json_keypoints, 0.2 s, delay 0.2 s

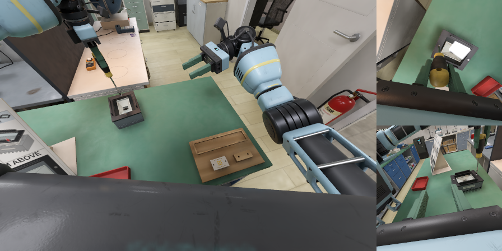R 565 27 247, -45 85 -26, 88 47 0, 50. L 621 371 235, -1 0 -100, -74 -67 1, 33. Base. Head 4 55. Camera 162 4 490, 58 4 -82, 6 -100 0
{"right": {"points": [619.5, -76.1, 277.5, 534.4, 10.1, 246.8, 596.3, 42.9, 247.0]}, "left": {"points": [621.8, 370.9, 355.2, 601.0, 353.1, 235.4, 640.4, 388.8, 235.0]}, "base": [0.0, 0.0, 0.000], "head": [0.065, 0.956]}

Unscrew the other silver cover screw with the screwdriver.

{"right": {"points": [620.3, -75.7, 277.4, 535.0, 10.4, 246.7, 596.8, 43.2, 247.0]}, "left": {"points": [622.3, 367.9, 352.3, 621.8, 357.8, 232.3, 620.0, 378.0, 232.3]}, "head": [0.063, 0.954]}
